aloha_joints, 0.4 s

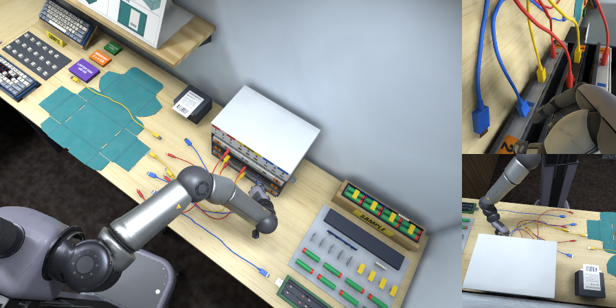R joints 94 21 -42 76 -58 74 -12, 504 -455 58, 58 -32 -75, 47 88 -1, 16, tips 13 19 104, 12 59 106, 5 36 62, -8 34 56. Torso joints 834. Base. Camera 81 -431 1130, 44 12 -89, 36 -93 5
[1.638, 0.367, -0.739, 1.327, -1.011, 1.295, -0.217, 0.20, 0.013, 0.019, 0.104, 0.012, 0.059, 0.106, 0.005, 0.036, 0.062, -0.008, 0.034, 0.056, 0.834, 0.000, 0.000, 0.000]

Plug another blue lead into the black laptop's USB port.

[1.613, 0.386, -0.748, 1.249, -1.094, 1.173, 0.136, 0.21, 0.013, 0.019, 0.104, 0.012, 0.060, 0.106, 0.006, 0.036, 0.062, -0.008, 0.034, 0.056, 0.834, 0.000, 0.000, 0.000]
